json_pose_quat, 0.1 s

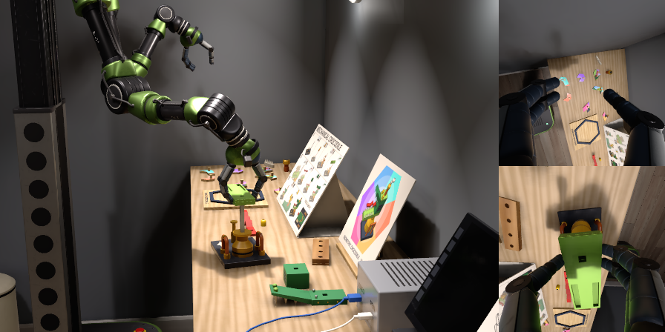R 502 -564 180, -3 7 -100, -98 -18 2, 48, tips 0 -32 145, 12 33 146, -12 33 147. L 422 457 446, 33 23 -91, 93 -26 27, 63, tips 0 41 145, 12 -40 146, -12 -40 146. Base. Camera 382 -2247 650, 8 97 -23, 100 -9 -1
{"right": {"position": [0.502, -0.564, 0.180], "rotation": [0.017, -0.766, 0.642, 0.033], "gripper": 0.048, "thumb": [0.000, -0.032, 0.145], "index": [0.012, 0.033, 0.146], "middle": [-0.012, 0.033, 0.147]}, "left": {"position": [0.422, 0.457, 0.446], "rotation": [0.012, 0.767, 0.608, 0.208], "gripper": 0.063, "thumb": [0.000, 0.041, 0.145], "index": [0.012, -0.040, 0.146], "middle": [-0.012, -0.040, 0.146]}, "base": [0.000, 0.000, 0.000]}

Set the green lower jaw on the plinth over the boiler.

{"right": {"position": [0.501, -0.563, 0.174], "rotation": [0.018, -0.766, 0.641, 0.034], "gripper": 0.033, "thumb": [0.000, -0.011, 0.139], "index": [0.012, 0.014, 0.143], "middle": [-0.012, 0.013, 0.141]}, "left": {"position": [0.421, 0.457, 0.446], "rotation": [0.012, 0.767, 0.608, 0.207], "gripper": 0.064, "middle": [-0.012, -0.041, 0.146]}}
